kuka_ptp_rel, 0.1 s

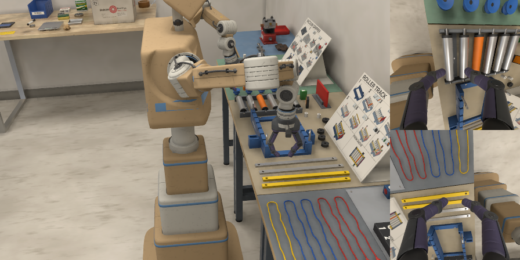R joints 118 47 -124 119 -70 10 -12, 342 -327 186, 0 0 -100, -98 18 0, 27, tips 0 -22 146, 0 21 147. L joints 108 72 -127 135 -63 -24 -33, 304 384 124, 27 1 -96, 96 1 27, 37, tips 0 27 146, 0 -27 146. Torso joints 575. Base. Camera -4 -1510 995, 3 86 -50, 100 -7 -5

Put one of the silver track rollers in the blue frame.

R: PTP_REL {A1 0.07, A2 0.01, A3 0.02, A4 0.02, A5 -0.04, A6 0.06, A7 0.01}
R: GRIP(27.2)
L: PTP_REL {A1 -5.10, A2 -0.36, A3 1.72, A4 -1.97, A5 2.86, A6 -2.12, A7 -2.68}
L: GRIP(37.5)
